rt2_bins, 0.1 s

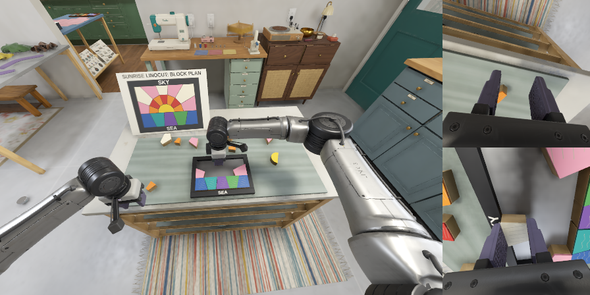R 553 -206 788, 0 0 -100, -90 43 0, 31. L 520 131 821, 0 0 -100, 35 94 0, 42. Base. Head -29 51. Camera 227 -37 1318, 55 -31 -77, -49 -87 0

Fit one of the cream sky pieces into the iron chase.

0 129 127 128 128 128 128 188 128 128 128 128 128 128 141 128 128 128 128 128
